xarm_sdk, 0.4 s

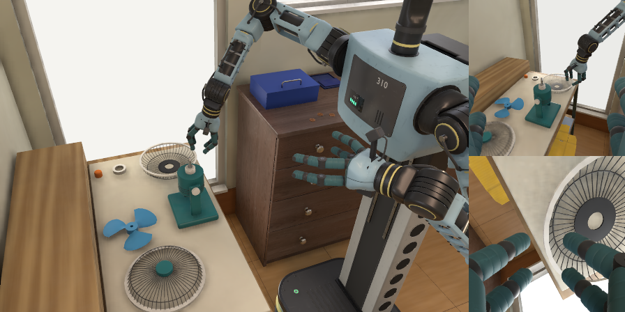R 453 -394 110, 27 -10 -96, 88 -38 28, 27, tips 19 -22 131, 19 22 131, -19 22 131, -19 -22 131. L 361 157 425, 39 -91 -15, -92 -39 -4, 112, tips 19 66 131, 19 -66 131, -19 -66 131, -19 66 131. Base. Camera 763 682 883, -31 -75 -59, -93 37 2
right.set_servo_cartesian([452.8, -393.9, 109.7, 163.6, -0.8, 67.0])
right.set_gripper_position(208)
right.move_thumb(18.6, -21.8, 131.2)
right.move_index(18.6, 21.7, 131.2)
right.move_middle(-18.6, 21.7, 131.2)
right.move_ring(-18.6, -21.7, 131.2)
left.set_servo_cartesian([361.3, 157.0, 425.0, -163.9, -80.8, -83.1])
left.set_gripper_position(850)
left.move_thumb(18.6, 66.1, 131.0)
left.move_index(18.6, -66.2, 131.0)
left.move_middle(-18.6, -66.2, 131.0)
left.move_ring(-18.6, 66.2, 131.0)
base.move(0.0, 0.0, 0.0)

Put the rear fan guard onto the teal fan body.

right.set_servo_cartesian([452.7, -393.4, 96.5, 164.2, -0.2, 67.4])
right.set_gripper_position(211)
right.move_thumb(18.6, -22.0, 131.3)
right.move_index(18.6, 22.2, 131.3)
right.move_middle(-18.6, 22.2, 131.3)
right.move_ring(-18.6, -22.1, 131.3)
left.set_servo_cartesian([360.6, 157.0, 425.2, -163.4, -80.9, -83.7])
base.move(0.1, 0.0, 0.0)
